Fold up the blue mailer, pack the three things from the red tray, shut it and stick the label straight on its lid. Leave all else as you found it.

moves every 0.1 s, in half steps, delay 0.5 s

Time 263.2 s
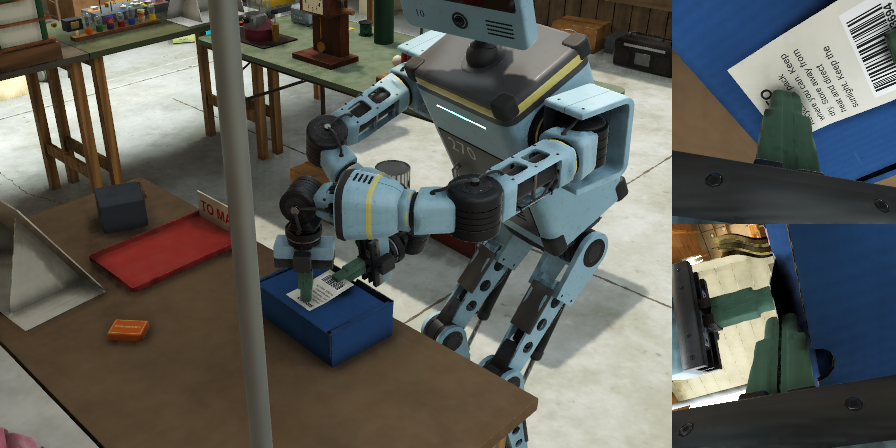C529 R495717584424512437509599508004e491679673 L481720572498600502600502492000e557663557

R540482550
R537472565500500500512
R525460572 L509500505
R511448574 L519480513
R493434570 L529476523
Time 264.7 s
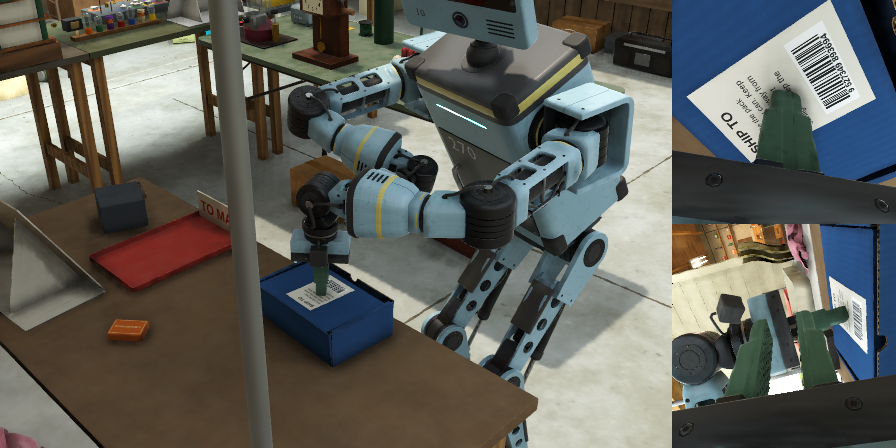C529 R502696612424512436509599508020e480665685 L488720578498600502600503492000e562664553

L514534511
R499500498 L503528503
hold
hold
L501516502
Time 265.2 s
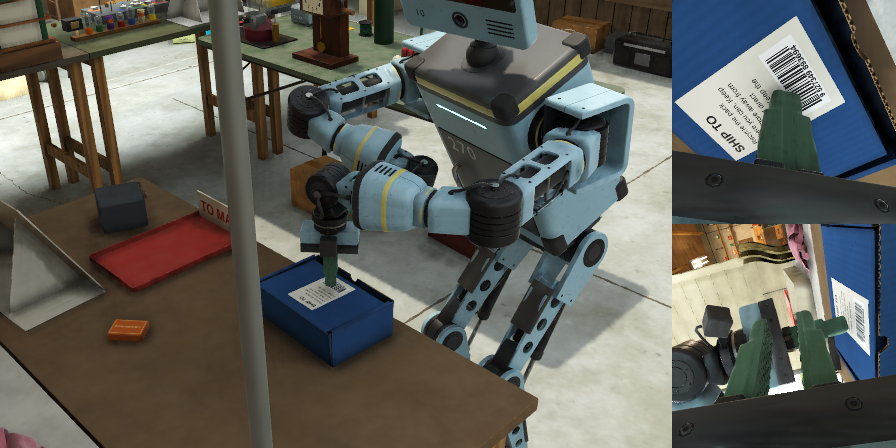C529 R501696612424512436509599508020e480665685 L494717583498600502600502492000e565662550

hold
hold
L503480500
L509442498502500499540
L528418487
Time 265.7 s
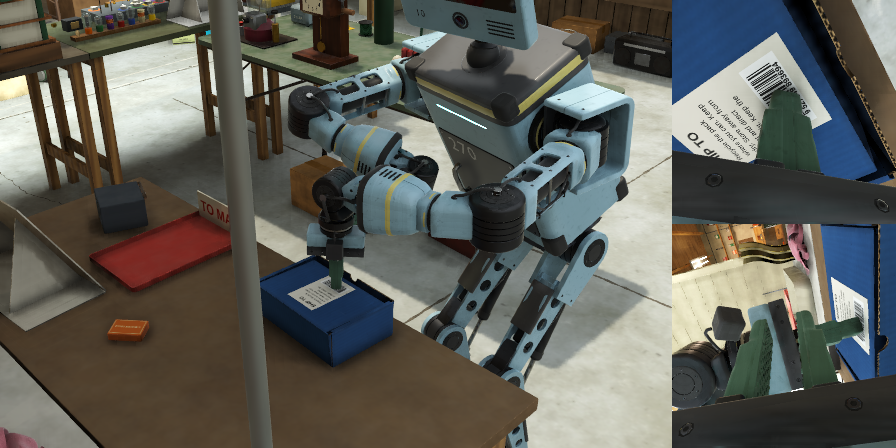C529 R502696612424512437509599508020e480665685 L496720584498600501600503492000e566664550

L556422477e546458465
L580430468
L592432464
L598434462
L592436464
L556460477
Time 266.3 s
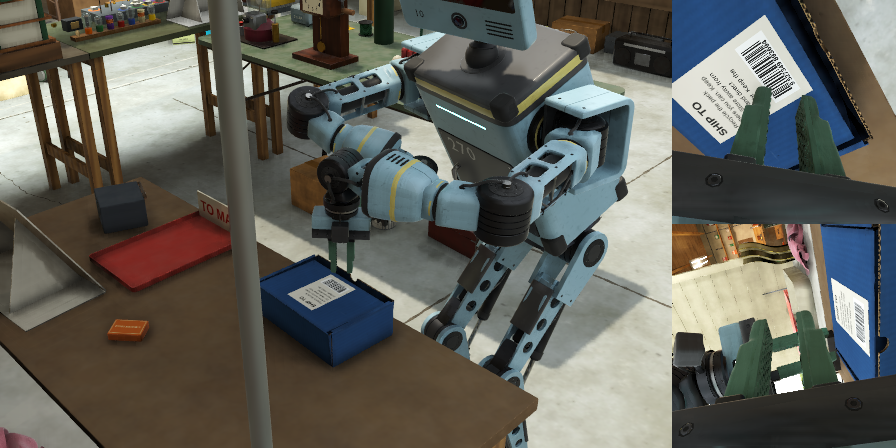C529 R501696612424512436509599508020e480665685 L502706582498600502600502492035e571657545

L518488493
L500500500
hold
hold
hold
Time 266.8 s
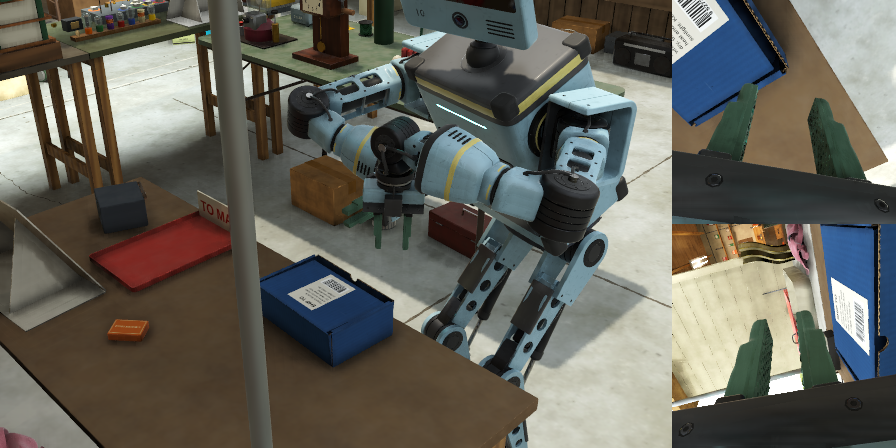C529 R502696612424512436509599508020e480665685 L525690573497600502600503492040e592651535

hold
hold
hold
hold
hold
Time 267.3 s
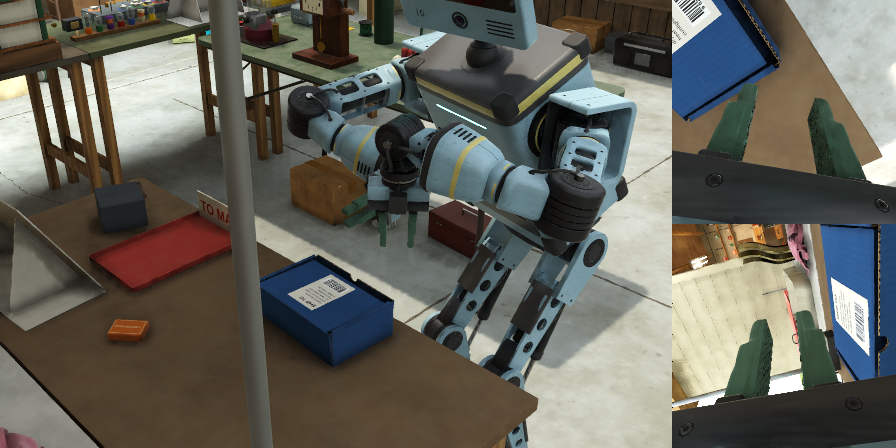C529 R501696612424512437509599508020e480665685 L525690573498600502600502492040e592651535

hold
hold
hold
hold
hold
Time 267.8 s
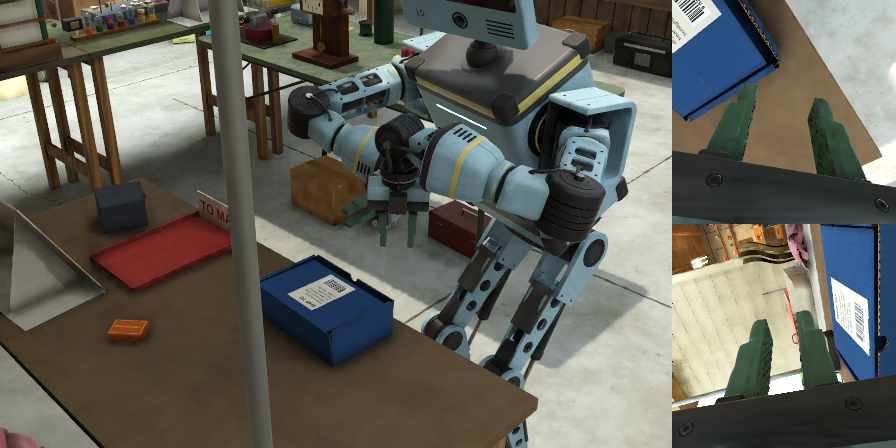C529 R501696612424512437509599508020e480665685 L525690573498600502600502492040e591651535

hold
hold
hold
hold
hold
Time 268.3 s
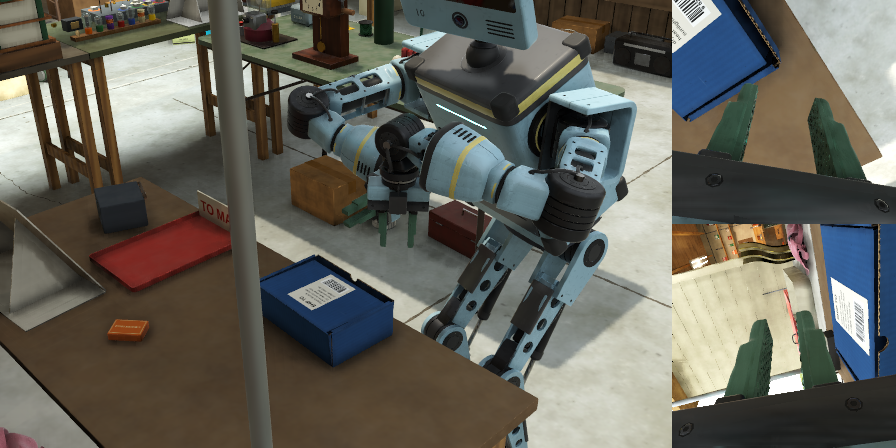C529 R501696612424512437509599508020e480665685 L525690573498600502600502492040e591651535

done
